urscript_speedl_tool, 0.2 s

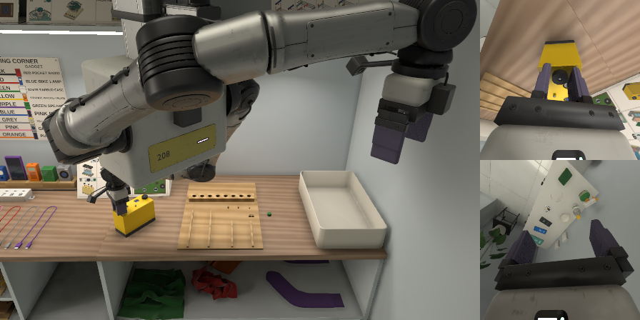R 246 220 484, 0 100 0, 69 0 72, 94. L -454 825 1132, 0 100 0, -62 0 79, 32. Base. Camera 944, 1 47 88, 100 -2 0

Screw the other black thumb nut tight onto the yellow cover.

speedl(in_tool([0.000, 0.000, 0.000, 0.00, 0.00, 0.00]), a=5) # right
rq_move(0) # right
speedl(in_tool([-0.001, 0.000, -0.003, -0.01, 0.00, -2.04]), a=5) # left
rq_move(169) # left
set_base([0.000, 0.000, 0.00])
